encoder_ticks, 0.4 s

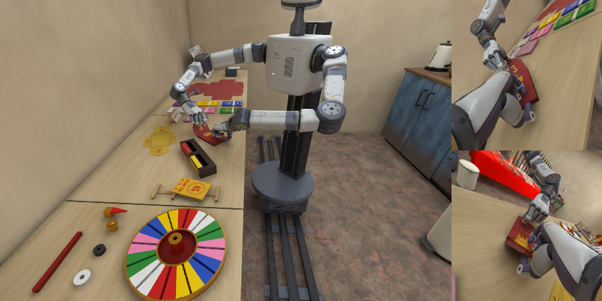R joints 77 47 -93 78 137 -59 -83, 556 -166 35, -2 25 -97, -6 97 25, 19, tips 17 23 107, 17 70 108, 6 43 74, -10 40 66, -21 39 60. L joints 62 30 -77 88 102 -46 -48, 525 -25 6, 1 -26 -97, -3 97 -26, 12, tips 17 -28 106, 17 -66 108, 6 -43 74, -10 -40 66, -22 -39 60. Torso joints 614. Base. Camera 1077 698 525, -52 -66 -54, -77 64 -4
2925,2585,986,2936,3608,1373,1098,19,17,23,107,17,70,108,6,43,74,-10,40,66,-21,39,60,2749,2390,1167,3045,3206,1529,1497,12,17,-28,106,17,-66,108,6,-43,74,-10,-40,66,-22,-39,60,614,0,0,2048

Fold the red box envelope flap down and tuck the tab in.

2864,2565,1067,2924,3681,1374,1059,18,16,24,107,17,70,108,6,44,74,-10,40,66,-21,39,60,2746,2385,1161,3036,3201,1529,1494,14,18,-28,106,16,-70,111,6,-43,74,-10,-41,65,-21,-39,59,614,0,0,2048
